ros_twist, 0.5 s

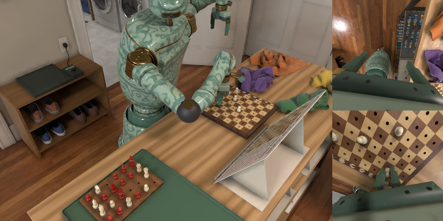R 456 -72 829, -1 -1 -100, 51 -86 0, 16. L 263 428 946, 0 0 -100, 89 -47 1, 110. Base. Camera 742 -1084 1630, -38 67 -64, 88 47 -3

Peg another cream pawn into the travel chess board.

right_twist: {linear: {x: 0.000, y: 0.002, z: 0.001}, angular: {x: -0.01, y: -0.01, z: 0.00}}
right_gripper: {position: 0.000}
left_twist: {linear: {x: 0.000, y: 0.000, z: 0.000}, angular: {x: 0.00, y: 0.00, z: 0.00}}
left_gripper: {position: 0.110}
cmd_vel: {linear: {x: 0.000, y: 0.000}, angular: {z: 0.000}}
